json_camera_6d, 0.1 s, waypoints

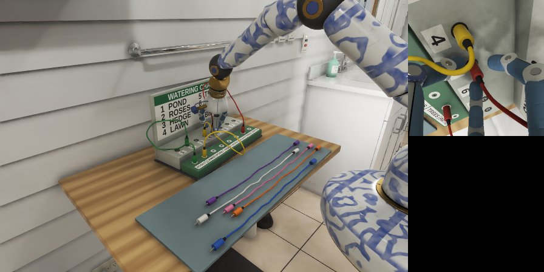R 33 -36 963, -8 71 70, -9 -70 71, 31, tips 0 -23 146, 20 12 146, -20 12 146. Base. Camera 446, -1 -91 -42
{"arm": {"position": [0.033, -0.036, 0.963], "rotation": [-0.993, 0.005, -0.118, -0.087, -0.700, 0.708], "gripper": 0.031, "thumb": [0.000, -0.023, 0.146], "index": [0.020, 0.012, 0.146], "middle": [-0.020, 0.012, 0.146]}, "base": [0.000, 0.000, 0.000]}

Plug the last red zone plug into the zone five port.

{"arm": {"position": [0.033, -0.034, 0.964], "rotation": [-0.993, 0.006, -0.117, -0.087, -0.700, 0.708], "gripper": 0.033, "thumb": [0.000, -0.027, 0.148], "index": [0.021, 0.012, 0.147], "middle": [-0.020, 0.012, 0.146]}, "base": [0.000, 0.001, 0.000]}
